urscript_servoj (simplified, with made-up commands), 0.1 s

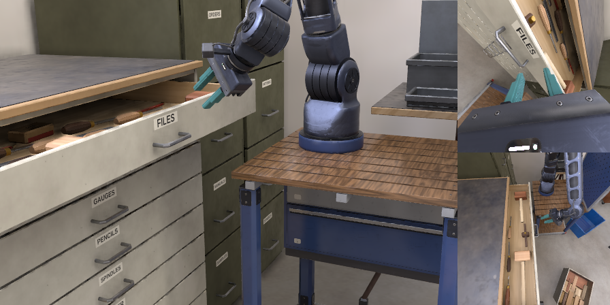R joints -74 20 24 115 -56 77 58, 267 491 1090, 75 -14 -65, 59 -31 75, 40. Camera -384 1650 1328, 44 -86 -27, -89 -45 -2
servoj([-1.2861, 0.3456, 0.4143, 2.0149, -0.9766, 1.3514, 1.0154])
rq_move(163)

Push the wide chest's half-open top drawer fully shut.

servoj([-1.3746, 0.4475, 0.3931, 2.0215, -1.1148, 1.3690, 1.0064])
